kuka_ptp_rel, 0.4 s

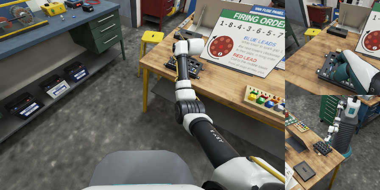R joints 54 1 66 -2 -70 44, 732 -229 76, 27 38 -88, 82 -58 0, 6, tips 15 31 124, 16 61 125, 7 45 62, -10 42 56, -22 42 51. Torso joints 301. Base. Camera 103 -4 530, 59 -1 -81, -1 -100 0

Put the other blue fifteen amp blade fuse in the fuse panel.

PTP_REL {A1 -0.11, A2 0.08, A3 -0.30, A4 0.18, A5 0.37, A6 0.09}
GRIP(0.0)
